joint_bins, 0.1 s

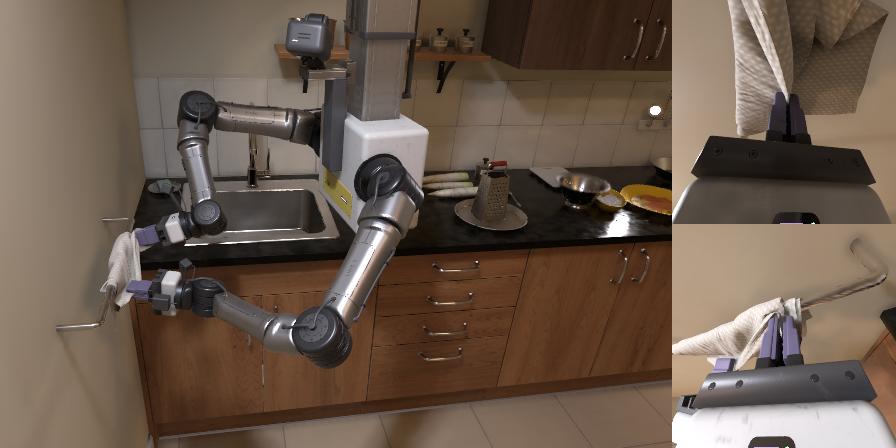R joints 103 9 -127 107 -157 91 -40, 591 -34 1057, 95 -18 -26, -23 -95 -20, 4. L joints 48 37 -74 100 -47 -39 13, 628 102 996, 92 -38 8, 8 -3 -100, 2. Torso joints 370. Base. Camera 606 1232 1724, -35 -82 -46, -93 37 5

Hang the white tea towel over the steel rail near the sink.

128 128 128 128 128 128 128 0 128 128 128 128 128 128 128 0 128 128 128 128
